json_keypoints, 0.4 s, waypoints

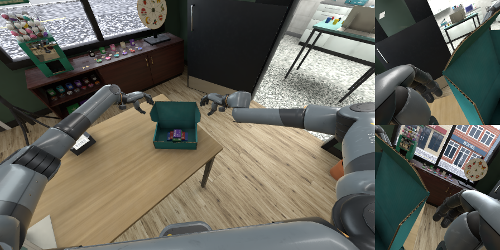R 680 -168 193, 15 32 -94, 88 39 28, 50, tips 16 13 123, 27 81 124, 6 80 124, -16 80 121. L 721 162 195, 7 -35 -93, -74 61 -28, 50, tips 17 -14 123, 27 -80 125, 6 -80 125, -16 -81 121. Base. Head -6 50. Camera 127 -8 736, 63 -6 -77, -10 -100 0
{"right": {"points": [661.9, -205.8, 304.9, 649.5, -181.2, 182.9, 711.3, -153.8, 202.4], "thumb": [16.5, 13.5, 123.4], "index": [26.6, 80.6, 124.3], "middle": [5.6, 80.2, 124.4], "ring": [-15.6, 80.3, 121.0]}, "left": {"points": [713.3, 204.4, 306.9, 695.3, 183.1, 185.0, 747.2, 140.6, 204.9], "thumb": [16.9, -13.8, 123.3], "index": [26.6, -80.3, 124.8], "middle": [5.6, -80.3, 124.5], "ring": [-15.6, -80.7, 121.2]}, "base": [0.0, 0.0, 0.000], "head": [-0.098, 0.880]}

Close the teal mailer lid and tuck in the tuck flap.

{"right": {"points": [658.1, -164.8, 303.7, 648.2, -140.5, 181.4, 709.4, -112.5, 202.3], "thumb": [16.6, 13.6, 123.4], "index": [26.8, 80.4, 124.3], "middle": [5.6, 79.9, 124.4], "ring": [-15.8, 80.5, 121.1]}, "left": {"points": [696.2, 164.7, 304.5, 681.0, 143.2, 182.2, 733.1, 100.9, 203.4], "thumb": [16.9, -13.7, 123.3], "index": [26.7, -80.2, 124.8], "middle": [5.6, -80.5, 125.0], "ring": [-16.0, -80.7, 121.2]}, "base": [0.1, 0.0, 0.000]}
